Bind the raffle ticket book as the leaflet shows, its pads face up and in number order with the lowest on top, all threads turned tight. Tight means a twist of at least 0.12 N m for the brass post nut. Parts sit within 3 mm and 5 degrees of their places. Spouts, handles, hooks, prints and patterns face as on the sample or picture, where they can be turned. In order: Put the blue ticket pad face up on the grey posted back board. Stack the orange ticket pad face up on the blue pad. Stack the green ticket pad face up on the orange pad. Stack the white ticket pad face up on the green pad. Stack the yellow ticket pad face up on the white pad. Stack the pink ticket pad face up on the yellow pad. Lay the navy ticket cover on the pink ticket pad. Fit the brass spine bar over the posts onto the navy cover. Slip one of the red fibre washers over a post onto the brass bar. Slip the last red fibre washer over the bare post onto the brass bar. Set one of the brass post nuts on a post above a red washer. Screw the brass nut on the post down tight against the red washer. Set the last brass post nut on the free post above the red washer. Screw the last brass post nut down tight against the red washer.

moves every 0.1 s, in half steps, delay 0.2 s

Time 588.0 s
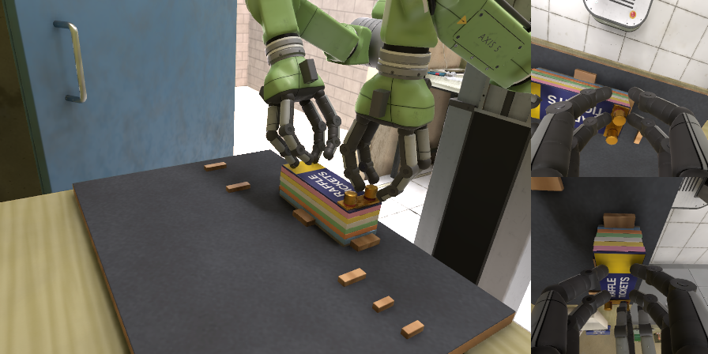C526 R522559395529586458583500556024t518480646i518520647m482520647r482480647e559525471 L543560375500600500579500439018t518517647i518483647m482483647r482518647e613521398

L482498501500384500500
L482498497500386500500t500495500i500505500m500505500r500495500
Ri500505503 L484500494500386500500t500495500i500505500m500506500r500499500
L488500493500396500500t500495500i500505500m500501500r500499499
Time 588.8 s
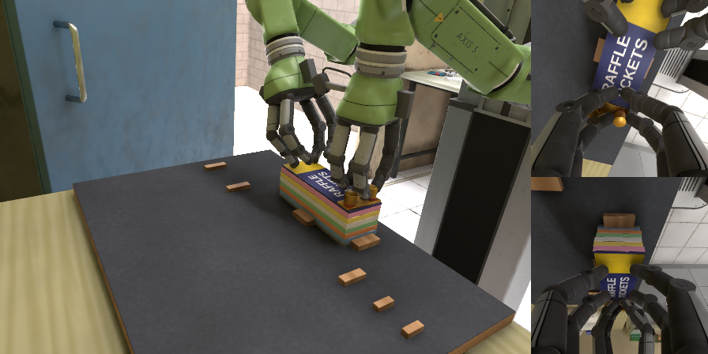C526 R522559395529586458583500556024t518480646i518520647m482520647r482480647e559525471 L537560374500600500562500579000t518508647i518492647m482486647r482516647e605525396

L502500501500508500500t500492495i500512493m500517493r500484494
Ri500505502 L503500503500522500500t500490495i500515492m500520491r500482492
L506500507500544500500t500497498i500505497m500510496r500492496
L512500507500570500500t500499500i500502499m500507498r500495498
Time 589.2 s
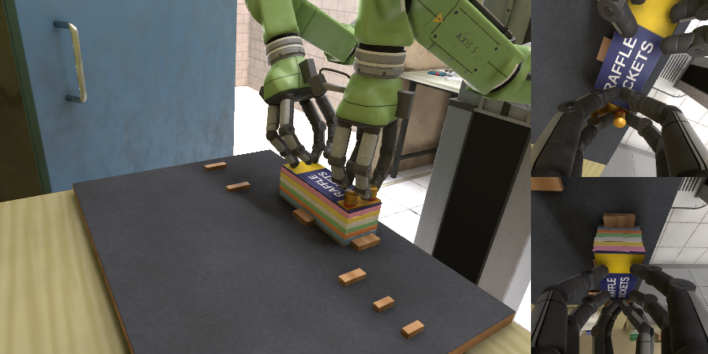C526 R522559395529586458583500556024t518480646i518520647m482520647r482480647e559525471 L536560374500600500561500579000t518506646i518494646m482487647r482514647e605525396

L517500508500596500500t500500499i500501499
L519500507500610500500r500494498
L518500503500614500500t500499499
L518500499500616500500
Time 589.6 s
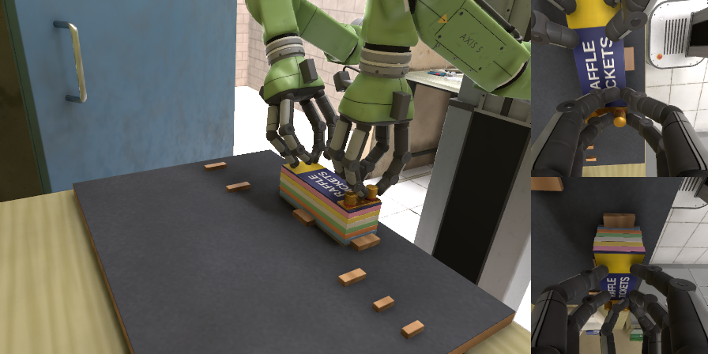C526 R522559395529586458583500556024t518480646i518520647m482520647r482480647e559525471 L539560376500600500595500532000t518507646i518493646m482487647r482515647e608524397

L520500496500616500500t500498500i500503499
L519500493500616500500
L515500487499616498500m500507497
L512500484498616499500
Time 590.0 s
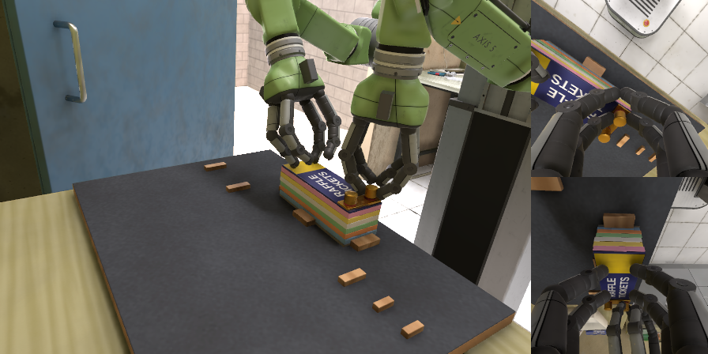C526 R522559395529586458583500556024t518480646i518520647m482520647r482480647e559525471 L543560375499600500586501449000t518507646i518494645m482487647r482515647e612520398

L510500483500616500500
L505500482500616500500
L501500481498616501500
L497500482498614501500
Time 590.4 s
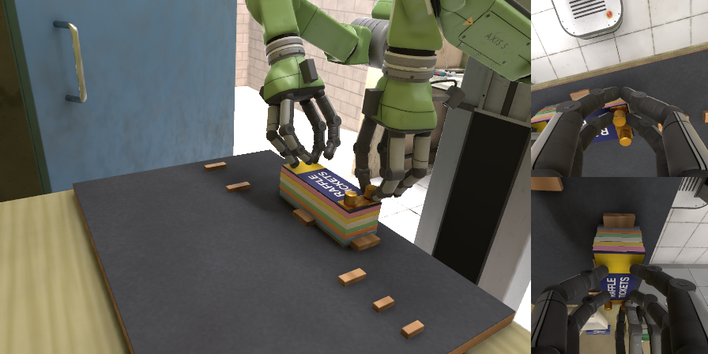C526 R522559395529586458583500556024t518480646i518520647m482520647r482480647e559525471 L545560372500600501517501401000t518507646i518493645m482487647r482514646e615516398

L493498483500614500500
L489498484500616500500
L488500487498616501500
L487500491498604501500t500499500i500502500m500507498r500496499
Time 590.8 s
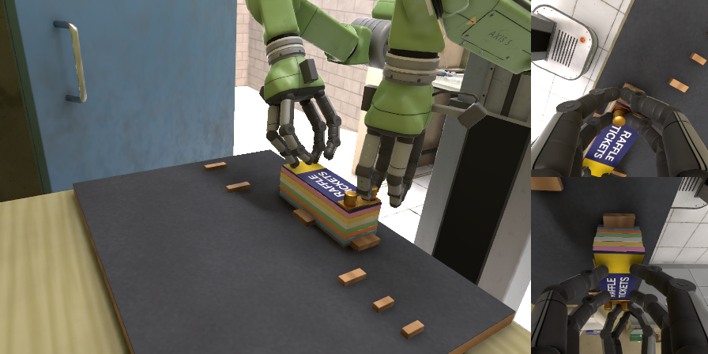C526 R522559395529586458583500556024t518480646i518520647m482520647r482480647e559525471 L544560368500600501437501423000t518507646i518494645m482487647r482514646e614512397

L488500495500584500500t500504500i500497500m500503498r500499499
Ri500505502 L491500496500556500500t500509500i500491501m500498499r500502500e491500496
Lt500510500i500490500m500496499r500503500
Li500491501r500503501
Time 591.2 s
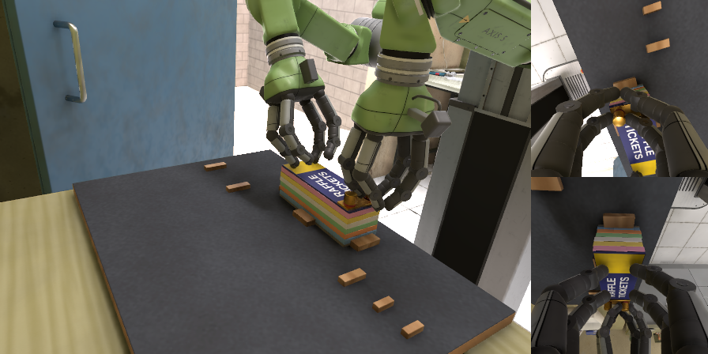C526 R522559395529586458583500556024t518480646i518520647m482520647r482480647e559525471 L541560367500600500402501482000t518509646i518493646m482486647r482514646e611508396

L501498502501500502500m500497500
Lm500499500r500501500
L501500502500500500500
hold
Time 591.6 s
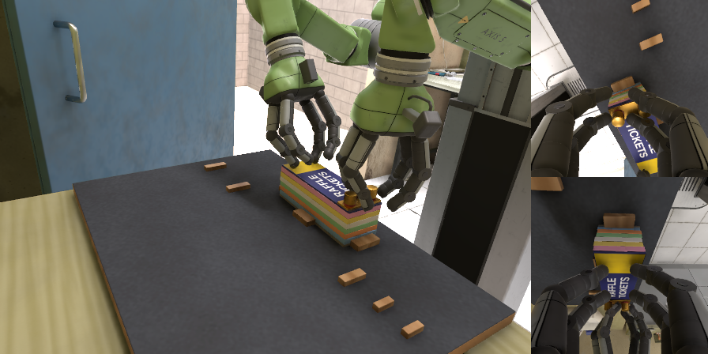C526 R522559395529586458583500556024t518480646i518520646m482520647r482480647e559525471 L541560367500600500401500488018t518517646i518483646m482482646r482517647e611509396

L502498499500498500500
L502498499500494500500
L502498501500492500500
L505498503500478500500
L507500502500456500500
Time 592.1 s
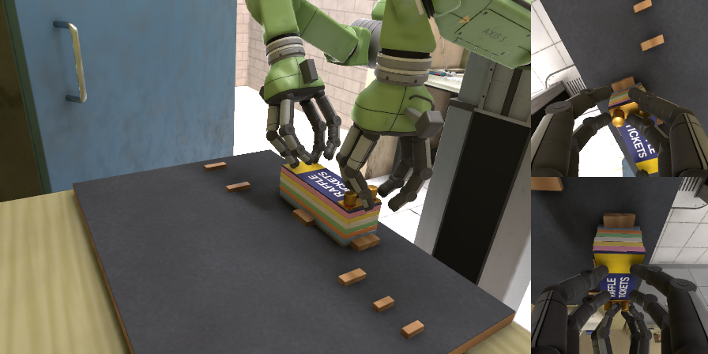C526 R522559395529586458583500556024t518480646i518520646m482520647r482480647e559525471 L541560366500600500401500485019t518518646i518483647m482482646r482517647e611509396

L510502505500430500500
L513500509500406500500
L515502510499390498500r500503501
L512502513501384498500r500503501
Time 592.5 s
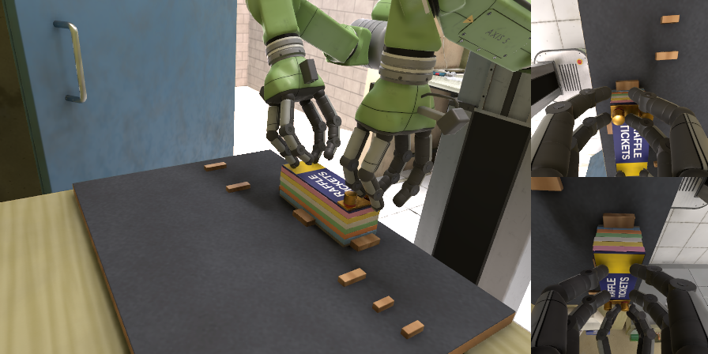C526 R522559395529586458583500556024t518480646i518520646m482520647r482480647e559525471 L543559367499600500414499448019t518518646i518483647m482482646r482515646e612511397

L507500517500384500500
L504498520500384500500r500501500
L502500520500384500500r500499500
L497500520502384499500r500499500
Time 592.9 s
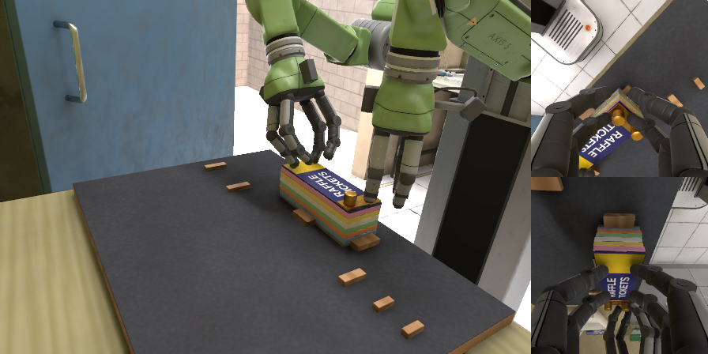C526 R522559395529586458583500556024t518480646i518520646m482520647r482480647e559525471 L545560370500600500483500401019t518518646i518483647m482482646r482518647e614516398

L493500519502384499500e494506502
L490498515500384500500e492500500
L487500512500384500500e491500498
L484500509500384500500e489500497
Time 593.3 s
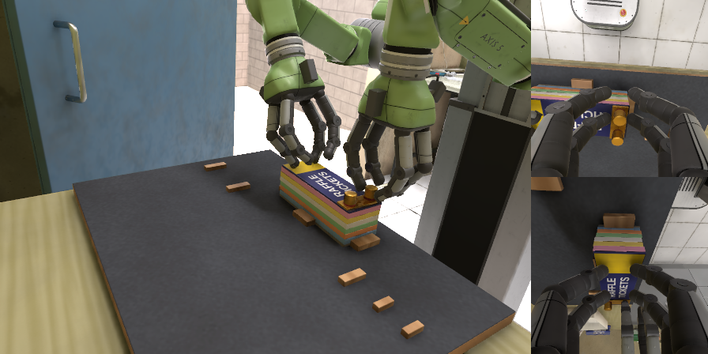C526 R522559395529586458583500556024t518480646i518520646m482520647r482480647e559525471 L544560374500600500564500423019t518518646i518483647m482482646r482517647e614520398

L483498505500384500500t500496500i500505500m500505500r500495500e486496496
Re503502503 L484500503500384500500e484502496
L483500499501386502500t500496500i500505500r500495500e482504495
L484498494501386502500t500496500i500505500m500505500r500500499
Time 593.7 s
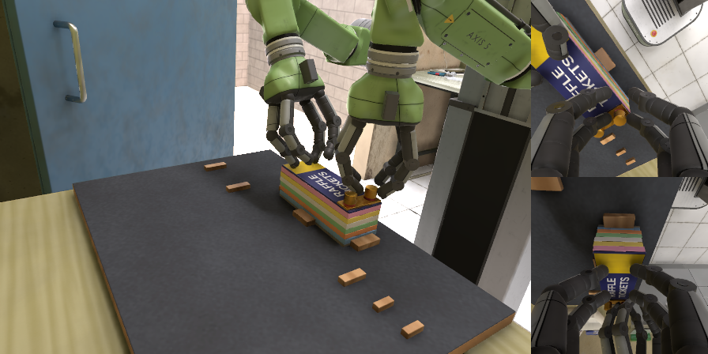C526 R522559395529586458583500556024t518480646i518520646m482520647r482480647e559525471 L540560376500600500600499499015t518516646i518484647m482484647r482516647e611519398

L486498494500396500500t500496500i500505500m500499500r500500499
Ri500504503 L489500491500416500500t500496500i500505500m500499500
L496500493500446500500t500496501i500505500
Lt500496501i500505500
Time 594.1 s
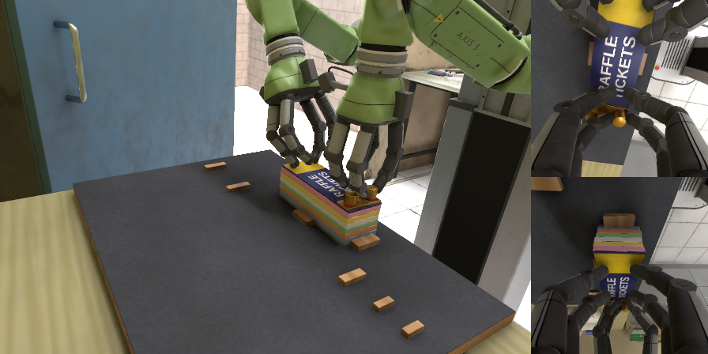C526 R522559395529586458583500556024t518480646i518520646m482520647r482480647e559525471 L537560375501600500570500571005t518511646i518490647m482486647r482516647e607521397

L502500501501498502500t500496500
Ri500504502 L501500502501508502500t500498498i500503498m500505498r500496498
L503500503500522500500t500495497i500508496m500510497r500491497
L506500505500544500500t500498498i500505497m500506498r500495498
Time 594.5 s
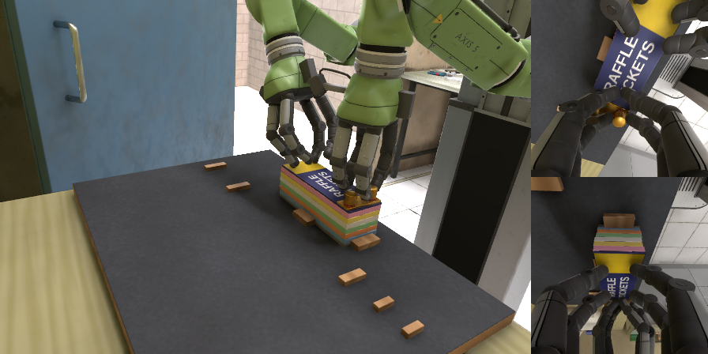C526 R522558395529586458583500556024t518480646i518520647m482520647r482480647e559525471 L537560374500600500559500581000t518507647i518493647m482485647r482516647e606522396

L510500507500570500500i500504498
L515500508500596500500
L517502508500610500500
Ri500504501e502504501 L518502505500614500500e523476508
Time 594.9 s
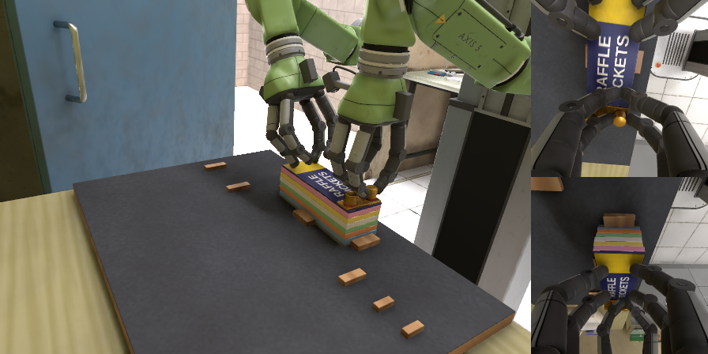C526 R522559395529586458583500556024t518480646i518520647m482520647r482480647e559525471 L538560375500600500586500551000t518508646i518495646m482487646r482515646e607521397

L519500501500616500500
L518500497500616500500
L517500493498616501500
Rt501500500i500504502 L516500489498616501500
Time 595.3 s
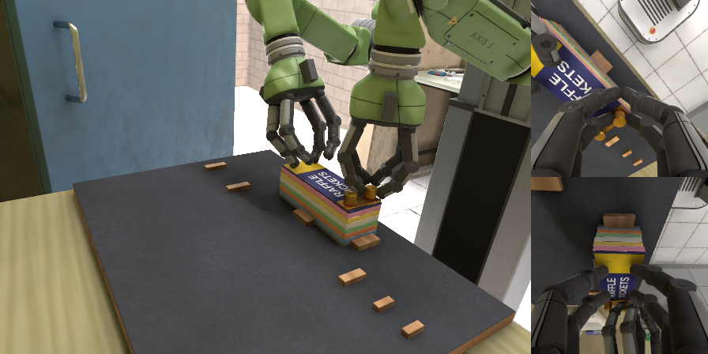C526 R522559395529586458583500556024t518480646i518520646m482520647r482480647e559525471 L542560376500600500595500469000t518508646i518495646m482487646r482515646e612517398

L513498486499616498500
L508498483499616498500
L505500482500616500500
L501500481500616500500
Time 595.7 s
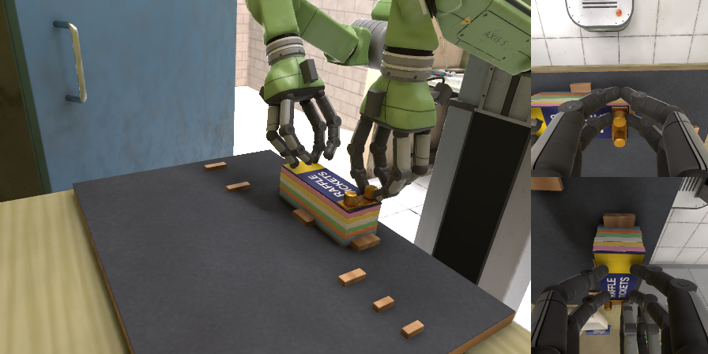C526 R522559395529586458583500556024t518480646i518520646m482520647r482480647e559525471 L545560373500600500538500407000t518508646i518495646m482487646r482515646e615513399

L497498482498616501500e494490495
L493498483498616501500r500496499e492494494
Rt500500501 L490498486500616500500
L488500487500616500500e485496492
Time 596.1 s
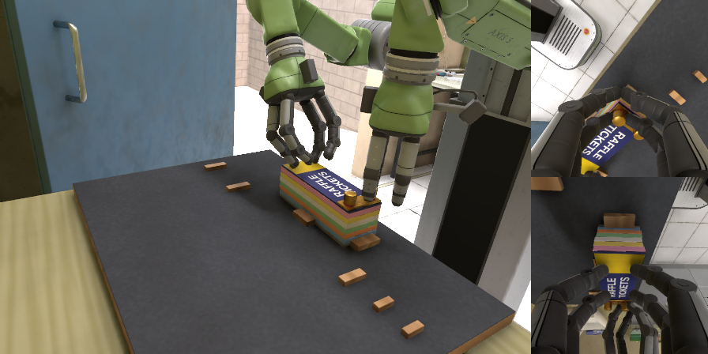C526 R522559395529586458583500556024t519480646i518520646m482520647r482480647e559525471 L544560369500600500454500411000t518508646i518495646m482486647r482514646e615510398

Re504502505 L487500491501604502500t500499499i500502498r500497499e488502493
Ri500503502 L488500495500584500500t500504500i500496500m500502499r500501500e488502495
R503512503499500498500t500499500 L491500498500554500500t500508501i500490501m500498500r500503501e491502496
L498500501500524500500t500509501i500489501m500497500r500503501
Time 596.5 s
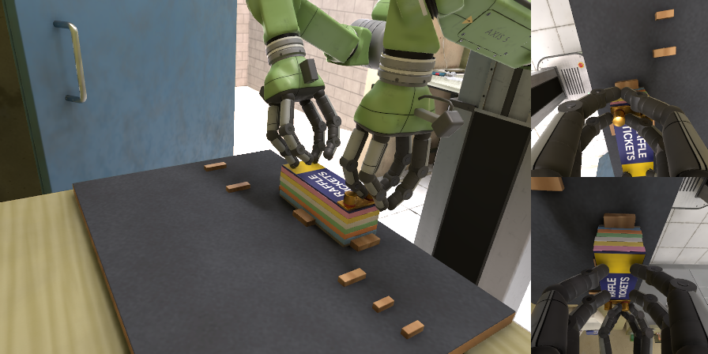C526 R522559395528586458583500556024t519481647i518520647m482520647r482480647e559525471 L542560367500600501404500471000t518508646i518494646m482486647r482514646e612509396

Ri500503502 L500498500r500503501
Lr500502500
hold
Li500499500
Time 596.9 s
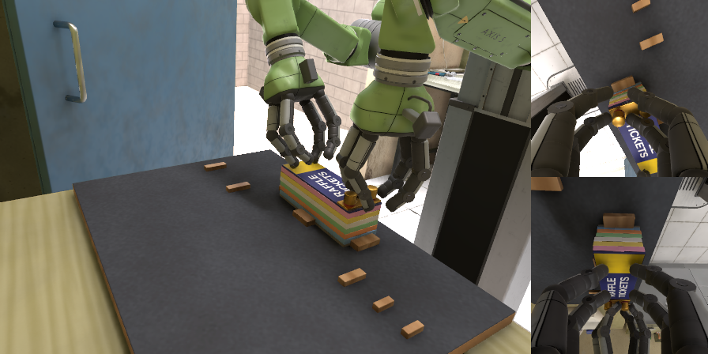C526 R522559395529586457583500556024t518480647i518520647m482520647r482480647e559525471 L541560367500600501401500488016t518517647i518484646m482483647r482517647e611509396

L500498500500498500500
L502498499500496500500
L502500501498492501500
L505500503500478500500
L507500504500456500500
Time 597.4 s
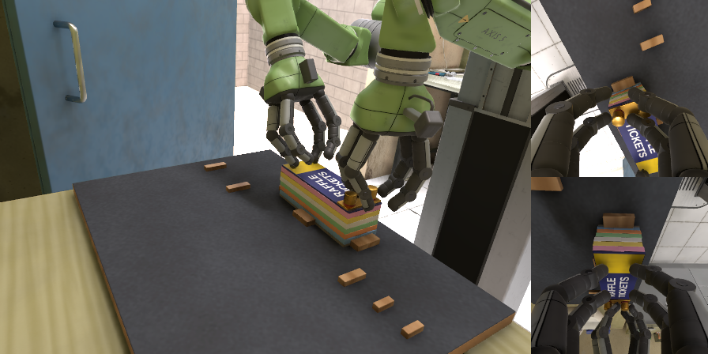C526 R522559395529586458583500556024t518480647i518520647m482520647r482480647e559525471 L541560366500600500401500486018t518517647i518483647m482482647r482517647e611509396

L510500505500430500500
R501512502i500504502 L515500508500406500500
L515502510500388500500
L512502513502384499500r500503501
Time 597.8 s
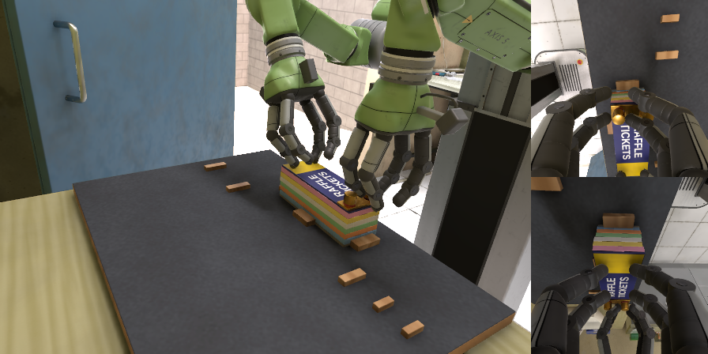C526 R522559395529586457583500556024t518480647i518520647m482520647r482480647e559525471 L543559368500600500414500448018t518517647i518483647m482482647r482515646e612511397

Ri500504502 L507500517502384499500r500501501
L504500520499384498500
Ri500504502 L500500521499384498500
L497500518502384499500r500499500
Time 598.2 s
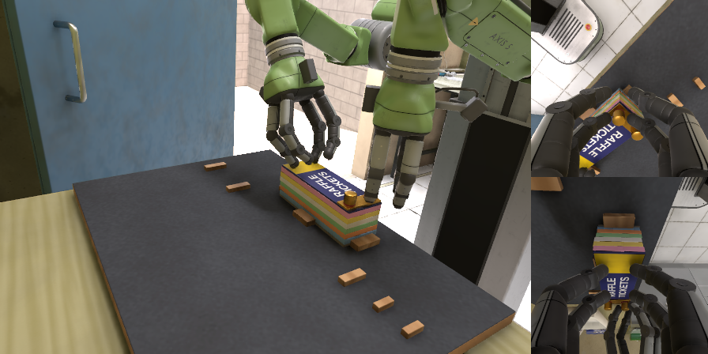C526 R522559395529586458583500556024t518480647i518520647m482520647r482480647e559525471 L545560370499600500483500401018t518517647i518483647m482482647r482518647e614516398

L492500517502384499500e494510502
L490500515500384500500e494498502
L487500512500386500500e490498501
L484498509500384500500e489500497
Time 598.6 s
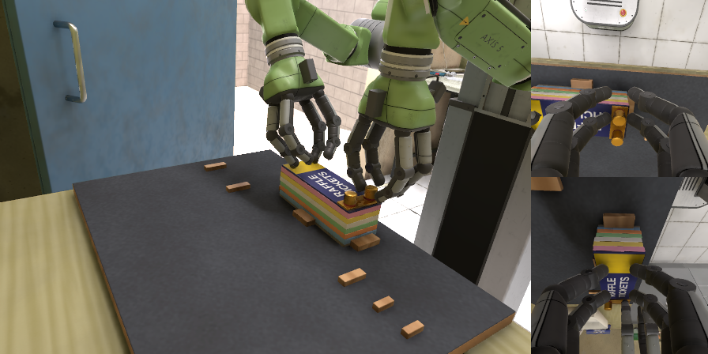C526 R522559395529586458583500556024t518480647i518520647m482520647r482480647e559525471 L544560374500600500564500423018t518517647i518483647m482482647r482517647e613520398

L483498505500384500500t500494500i500505500m500506500r500494500e486500496
L482500503500384500500e486500496
Re503504503 L483500499501384502500i500505500r500494500e482504495
L484500494501384502500t500494500i500505500r500499499e486502494
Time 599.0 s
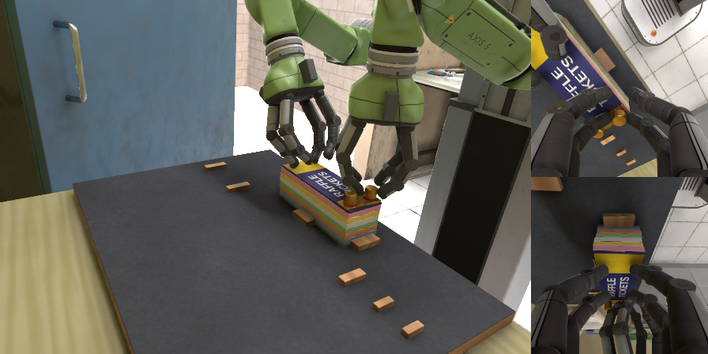C526 R522559395529586458583500556024t518480647i518520647m482520647r482480647e559525471 L540560376500600500600500499014t518515647i518484647m482484647r482516647e611519398

L485498492500396500500t500495500i500505500m500501499
L491500490500416500500t500494500i500505500
L496500493500444500500t500495500i500505500
L499500498t500499499i500501499m500502499r500497499
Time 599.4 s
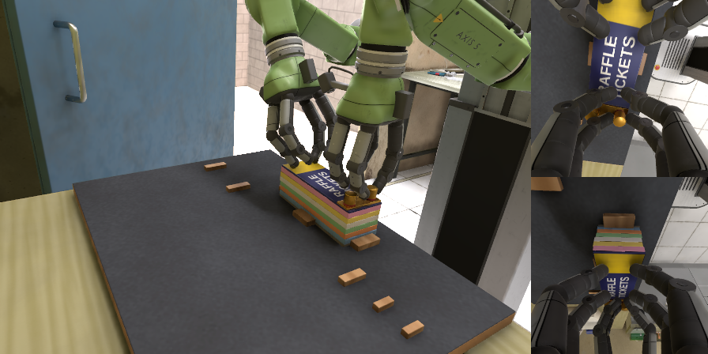C526 R522559395529586458583500556024t518480647i518520647m482520647r482480647e559525471 L537560375501600500571500571001t518508647i518490647m482486647r482516647e607520397

Ri500504502 L500500500500498500500t500497497i500506497m500508497r500492497
L501500502500508500500t500497498i500505498m500507498
L503500503500522500500t500493497i500510496m500512496r500487495
L506500507501544502500t500498499i500504498m500506498r500493498
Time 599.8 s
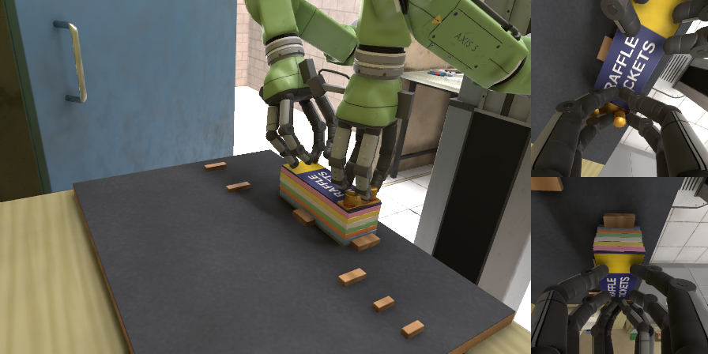C526 R522559395529586458583500556024t518480647i518520647m482520647r482480647e559525471 L536560374501600500559500581000t518506646i518493646m482486647r482515647e606521396

L510500507501570502500t500498499i500503498
L515500508500596500500
L517500508499612498500
L518502505500616500500r500494498
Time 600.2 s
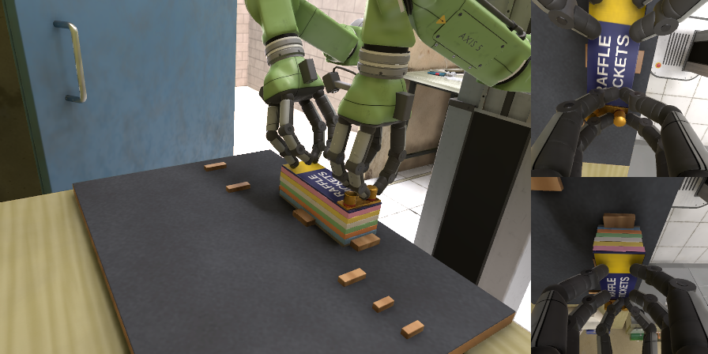C526 R522559395529586458583500556024t518480647i518520647m482520647r482480647e559525471 L538560375500600500586500552000t518506646i518493646m482487647r482515647e608520397

Re503506503 L517500501500616500500e523476506
L518500497500614500500
L517500493500616500500
L516500489500616500500
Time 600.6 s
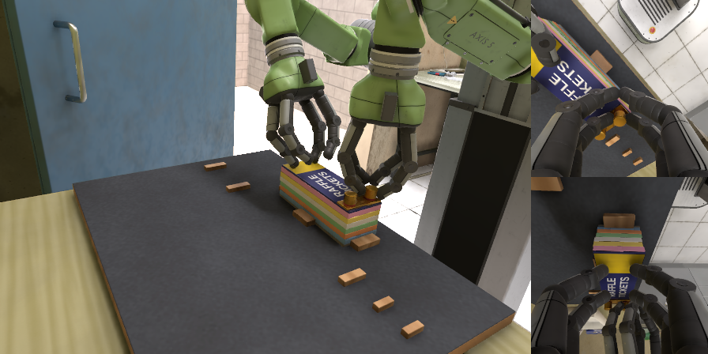C526 R522559395529586458583500556024t518480647i518520647m482520647r482480647e559525471 L542560376500600500595500468000t518506646i518493646m482487647r482514647e612516398

L513500486500616500500
L508500483498614501500
L505500482498616501500
L501498483498616501500e496490495
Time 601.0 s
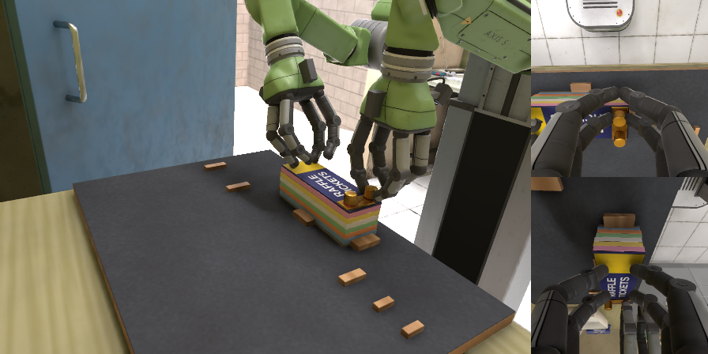C526 R522559395529586458583500556024t518480647i518520647m482520647r482480647e559525471 L545560373500600501538501408000t518506646i518493646m482487647r482514647e616512399

L497500482500616500500e492496494
L493500483500616500500
L490498486498616501500e486492494
L486498487498616501500e485502492
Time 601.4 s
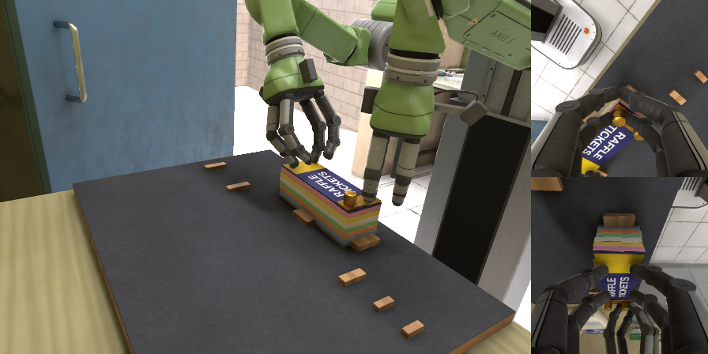C526 R522559395529586458583500556024t518480647i518520647m482520647r482480647e559525471 L544560369500600501454501411000t518506646i518493646m482486647r482514647e615510398

Re506500505 L487500491500604500500t500499499i500502499m500506498r500496498e483504492
L488500495500584500500t500504500i500497500m500502499r500499499
L491500496498556501500t500510501i500492501m500498500r500502500
L496500499498526501500t500511501i500491501m500497500r500503500
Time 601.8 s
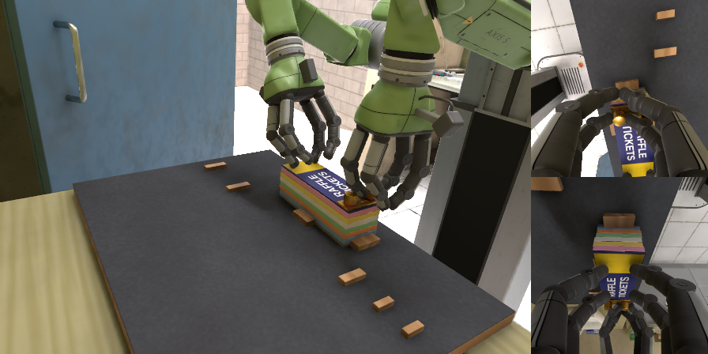C526 R522559395529586458583500556024t518480647i518520647m482520647r482480647e559525471 L542560367500600501405500470000t518506646i518492646m482486647r482514647e612509396

L500498500500506500500i500492501m500497500r500504500
Lr500503500
L501500502i500498500r500501500
hold
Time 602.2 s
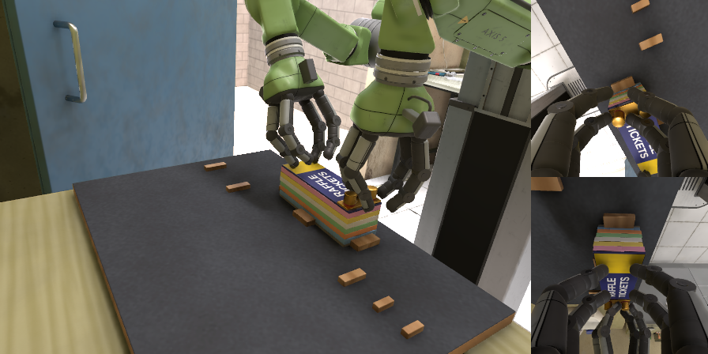C526 R522559395529586458583500556024t518480647i518520647m482520647r482480647e559525471 L541560366500600500401500488017t518517647i518484647m482483647r482517647e611508396

hold
L502498501500498500500
L502498501500496500500m500501500
L502498499500494500500
L502500501500488500500
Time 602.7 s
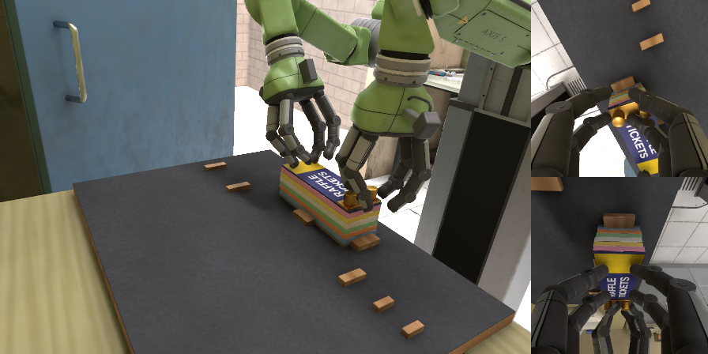C526 R522559395529586458583500556024t518480647i518520647m482520647r482480647e559525471 L541560367500600500401500487018t518517647i518483647m482482647r482517647e611508396

Rt500499501 L505500503500468500500
L509500504500444500500
L512500505500416500500
L515502508500394500500
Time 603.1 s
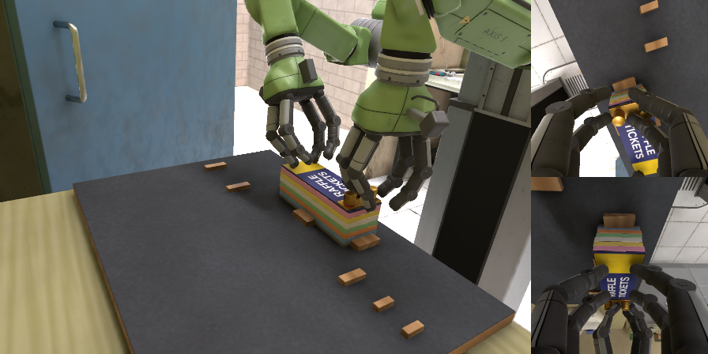C526 R522559395529586458583500556024t518480647i518520647m482520647r482480647e559525471 L541560367500600500403500475018t518517647i518483647m482483647r482517646e611509396

L514502513499386498500r500504501
L511502516501384498500
L505498517500384500500r500501501
Rt500499500 L501500518500384500500
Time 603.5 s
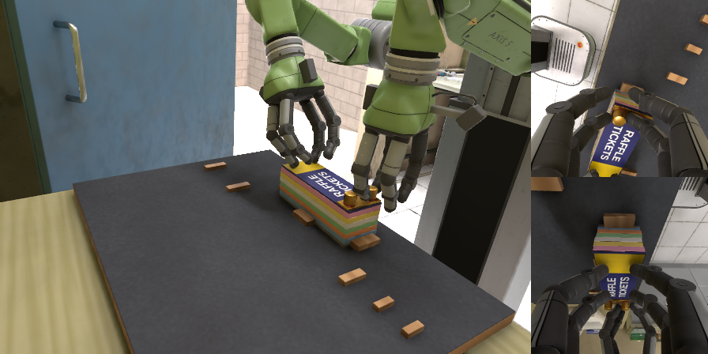C526 R522559395529586457583500556024t518480647i518520647m482520647r482480647e559525471 L544560369500600500444500417019t518517647i518483647m482483647r482517646e614513398

L499500519500384500500r500499500
L495500518502384499500e494512502
Rt500499500 L490500517502384499500
L487498514500384500500e489508499
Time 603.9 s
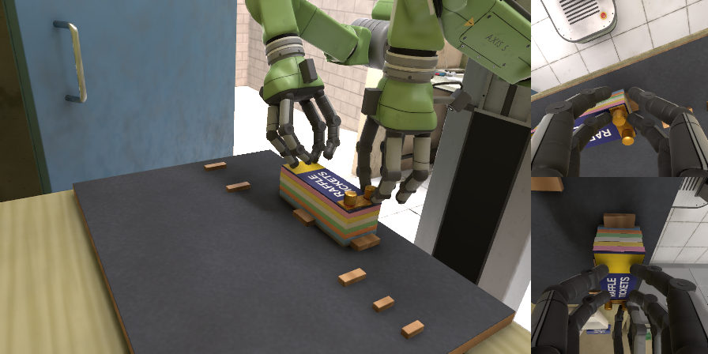C526 R522559395529586457583500556024t518480647i518520647m482520647r482480647e559525471 L545560372500600500526500404019t518517647i518483647m482483647r482518647e614518398

L486498510500386500500e487502500
L484500509500386500500t500497500i500503500m500504500r500497500e487500498
L483500505500384500500t500494500i500505500m500506500r500494500e486498496
L484500501500384500500i500505500e484502494
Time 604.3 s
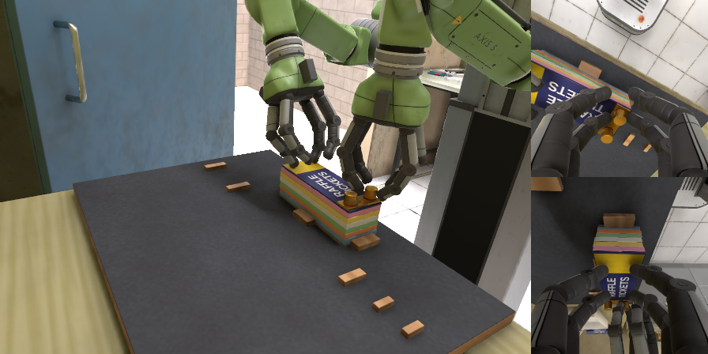C526 R522559395529586458583500556024t518480647i518520647m482520647r482480647e559525471 L542560375500600500590500457019t518517647i518483647m482483647r482517647e612520398

Re506500505 L484500496501384502500t500494500i500505500m500506500r500500499e484504494
Re506496505 L483498492501386502500t500494500i500505500m500501499r500501499e481508493
Re506496505 L489500491500406500500t500495500i500505500e483510492
Re503500503 L493502492500430500500t500495500i500505500e488510495
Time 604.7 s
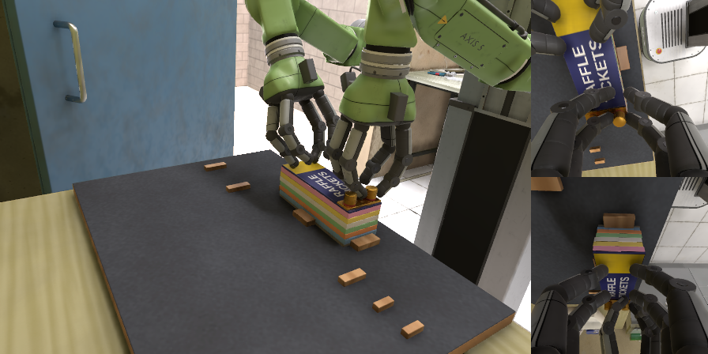C526 R522559395529586458583500556024t518480647i518520647m482520647r482480647e559525471 L538560376500600500591500541008t518511647i518487647m482487648r482515648e608520397

L498500494500462500500i500505500
Lt500497499i500504498m500507498r500496499
L502500501500504500500t500495497i500508496m500512496r500490497
L502500501500514500500i500507496m500510496r500492497
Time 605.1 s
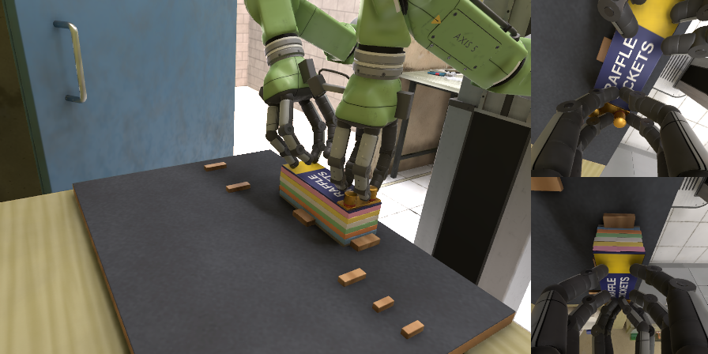C526 R522559395529586458583499556024t518480647i518520647m482520647r482480647e559524471 L536560374500600500558500581000t518506647i518492647m482486647r482516647e606522396

L506500505500534500500t500498498i500504498m500507498r500495498
L509500508500556500500
L513500509500582500500
L517502508500604500500
